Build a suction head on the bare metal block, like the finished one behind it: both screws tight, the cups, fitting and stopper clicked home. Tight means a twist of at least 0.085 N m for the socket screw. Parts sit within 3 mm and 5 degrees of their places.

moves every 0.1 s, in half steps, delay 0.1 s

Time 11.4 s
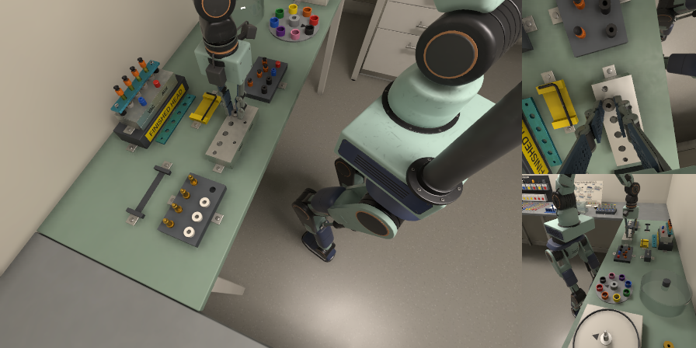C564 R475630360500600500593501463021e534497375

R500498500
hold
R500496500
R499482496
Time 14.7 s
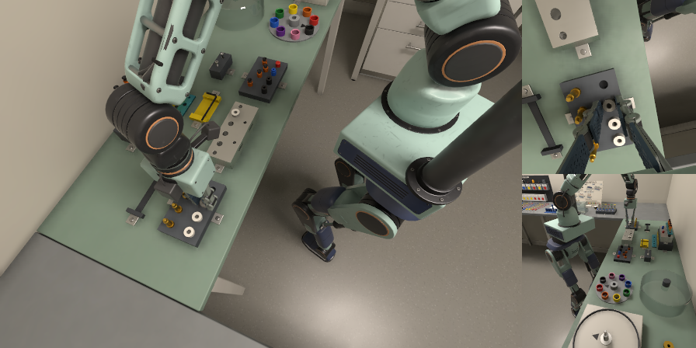C564 R460633301500600500593500463022e509508348

hold
hold
hold
hold
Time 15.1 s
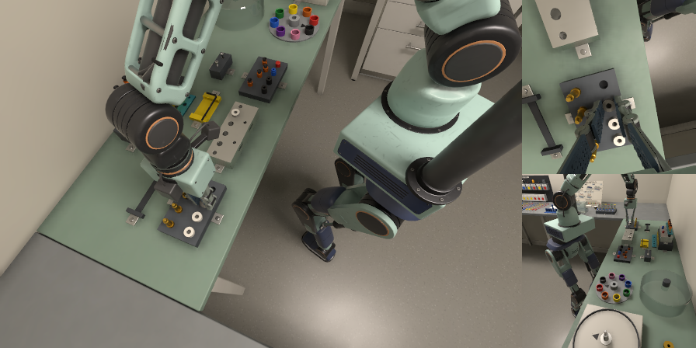C564 R460633301500600500593500463021e509508348

R500478500
R501458504
R506454523
R510466545
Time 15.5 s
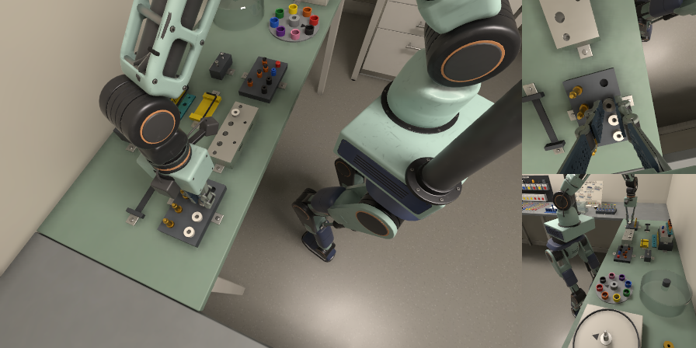C564 R460629301500600500593500463021e512506349

R515480569e533478543
R520494587
R522500596
R522502594
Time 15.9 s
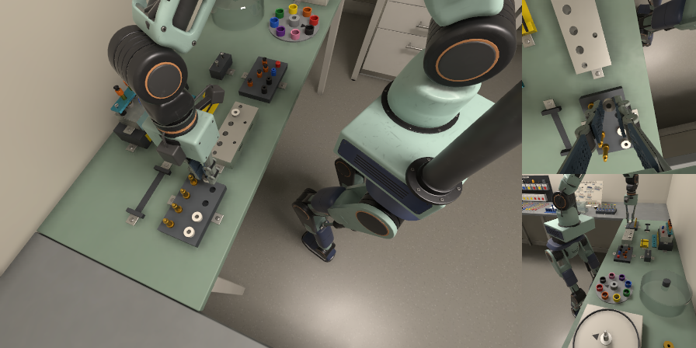C564 R463624315499600500593500462021e519500357

R522502594
R522502596
R522500596
R521500592
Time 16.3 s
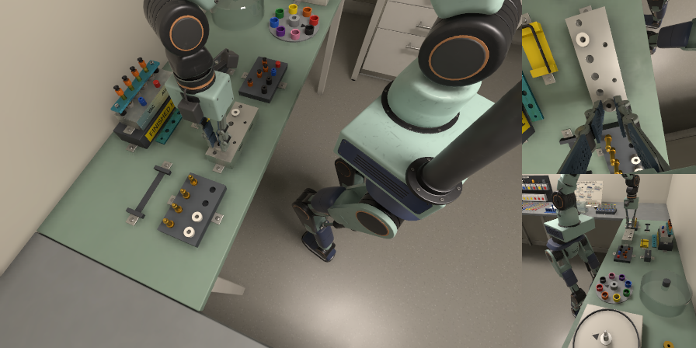C564 R468624336500600499593500462021e528497366

R517500576
R513502554
R506500529
hold
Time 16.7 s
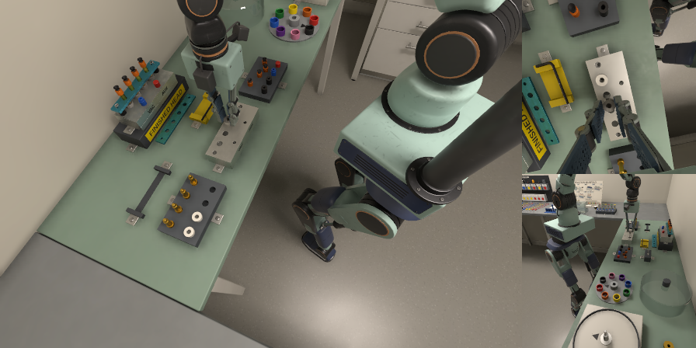C564 R472624352500600499593500462021e535495372

hold
hold
hold
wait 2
R500508500
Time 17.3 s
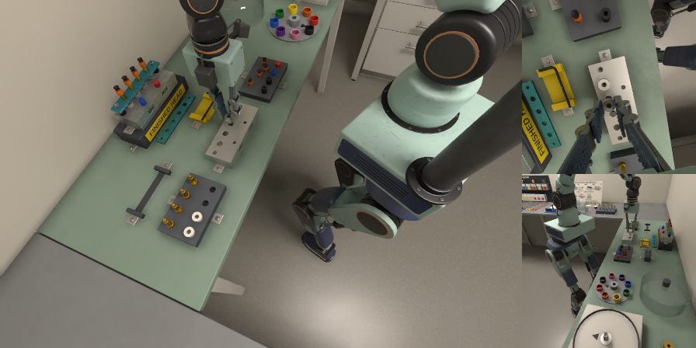C564 R472624353500600500593500463021e535495372

R499518502
R499526502
R500530500
R502522501
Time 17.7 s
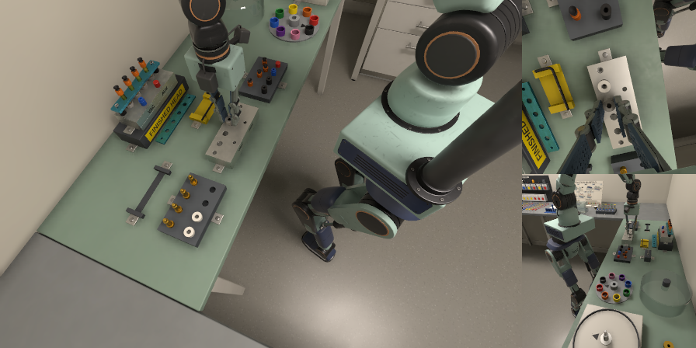C564 R472628353500600500593500462021e533497372

hold
hold
R500524500
R500536500
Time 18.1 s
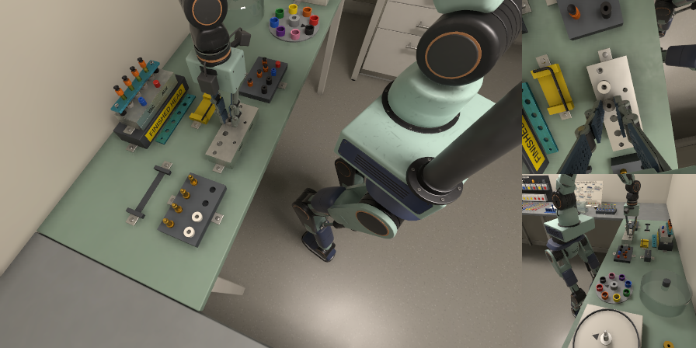C564 R472629353499600500593501463021e532497373

R500532500
hold
hold
R502514501
R502502501501500498510
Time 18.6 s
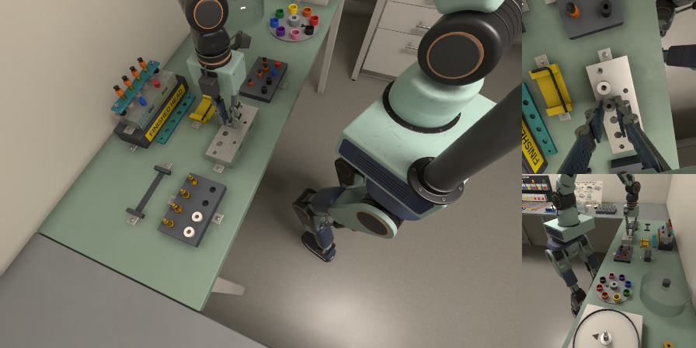C564 R472630353499600500593501463021e531498373

R502500501
hold
hold
R498496499
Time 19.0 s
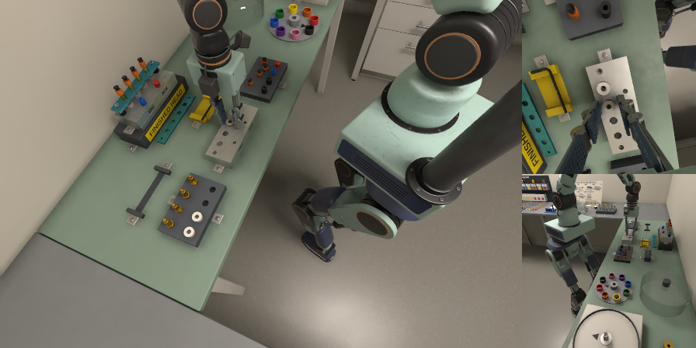C564 R472630353500600500593500463031e531498372

R499476498
R496454491
R493454467
R486468442
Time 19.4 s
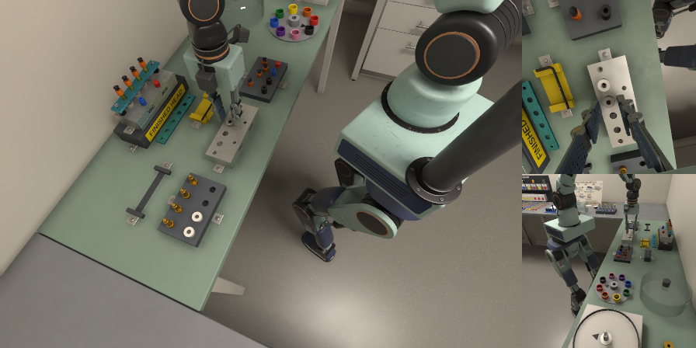C564 R472625352500600500593500463031e534496371

R478484419
R476494405
R475500399
R475502399
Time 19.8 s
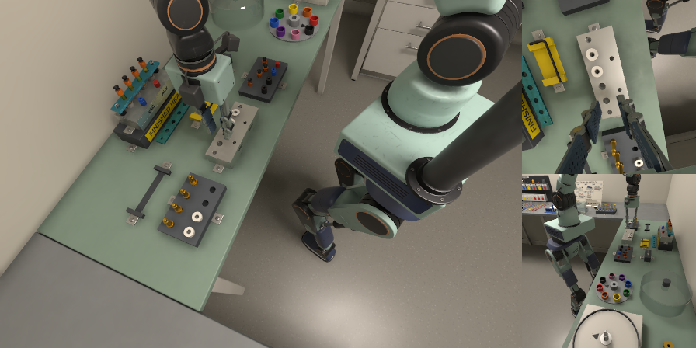C564 R468620336500600501593500463031e530495365

R475502399
R473500398498500501500
R474500397e454526464
R477502401
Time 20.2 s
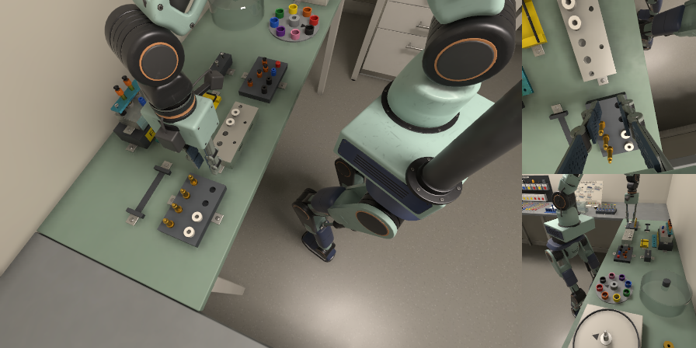C564 R462621314500600501593500463031e520500356

R478512412
R482522428
R488534455
R495538480
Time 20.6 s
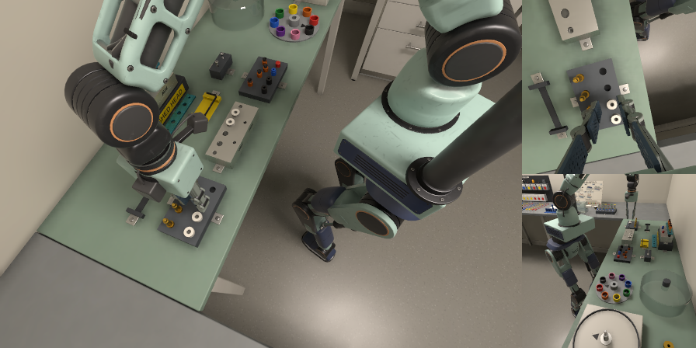C564 R457623295500600500593500463031e510506347

R497526495
hold
hold
hold
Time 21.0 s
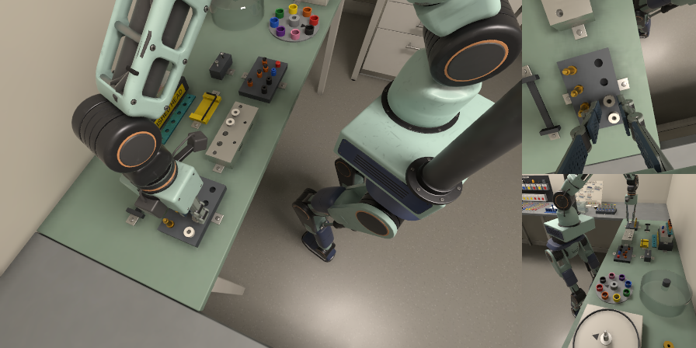C564 R456629293500600500593500463031e507509345

R500512500
R500524500
R501524498
R501516498
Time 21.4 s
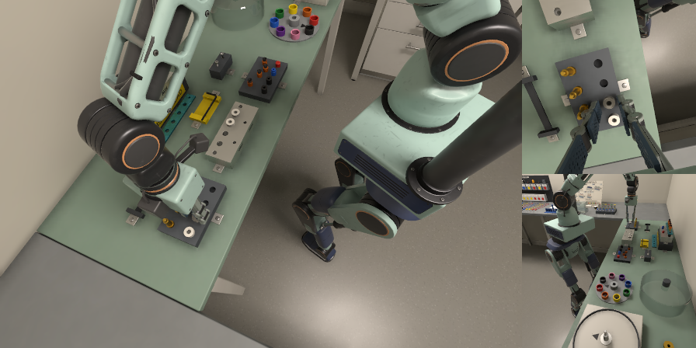C564 R456631293500600500593500463031e506510344

R500510500
hold
hold
R500498500500500500469
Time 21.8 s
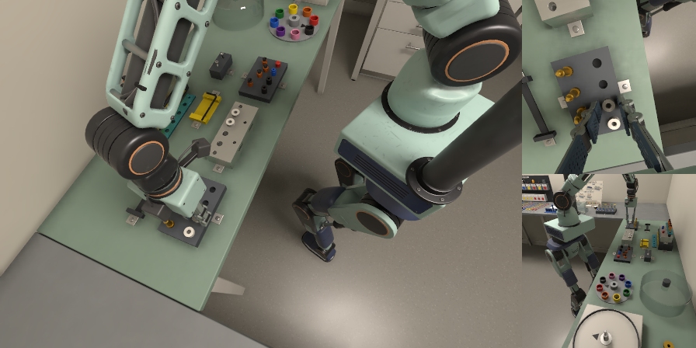C564 R457634292500600500593500463031e505511344

hold
R500500500
hold
hold
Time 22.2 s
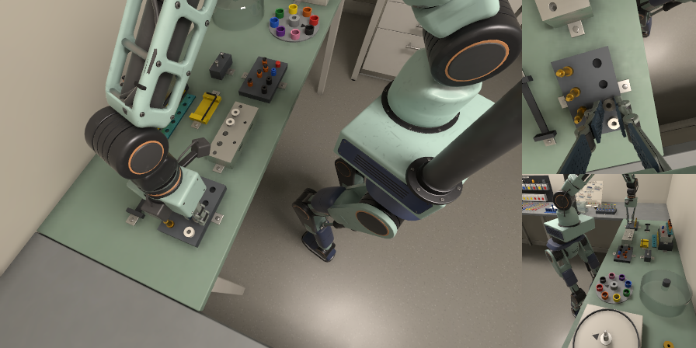C564 R457633292500600500593500463021e506511344

hold
hold
hold
R499480502
